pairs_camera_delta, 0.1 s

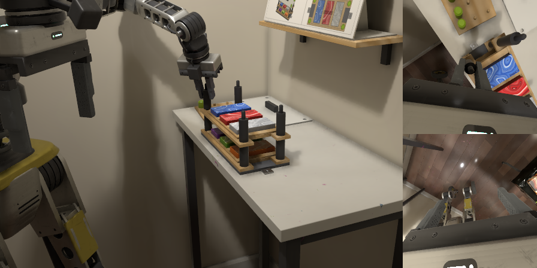R -177 -13 520, 5 93 37, -37 36 -86, 110. L 15 -114 1204, 20 75 63, 90 12 -43, 21. Base. Camera 465, -5 -93 -37

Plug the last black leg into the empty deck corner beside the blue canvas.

L: position x=+0 y=+4 z=+2 grip=-8 | base forward=+0 left=+0 turn_left=+0.0
